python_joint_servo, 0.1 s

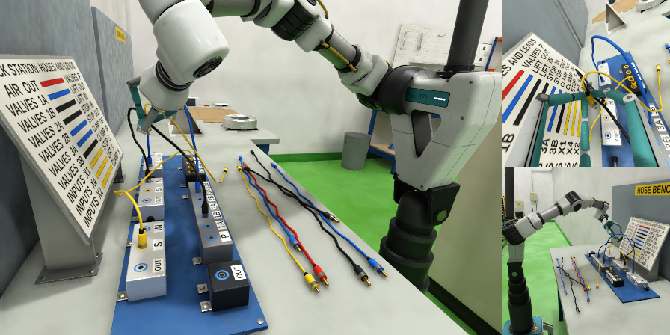R joints 124 -7 -132 52 -94 102 81, 727 -126 228, 30 -81 -51, -62 24 -74, 6, tips 0 -7 197, 13 9 199, -7 0 196. Torso joints 276. Base. Camera 682 523 354, -29 -89 -35, -96 29 6
arm.servo_j([2.173, -0.116, -2.297, 0.904, -1.644, 1.784, 1.415])
arm.gripper.move(0.006)
arm.move_thumb(0.000, -0.007, 0.197)
arm.move_index(0.013, 0.009, 0.199)
arm.move_middle(-0.007, 0.000, 0.196)
torso.move(0.276)
base.move(0.000, 0.000, 0.000)

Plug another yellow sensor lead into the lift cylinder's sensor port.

arm.servo_j([2.033, -0.137, -2.337, 0.934, -1.778, 1.755, 1.534])
arm.gripper.move(0.003)
arm.move_thumb(0.000, 0.004, 0.193)
arm.move_index(-0.008, -0.005, 0.190)
arm.move_middle(0.008, -0.005, 0.190)
torso.move(0.275)
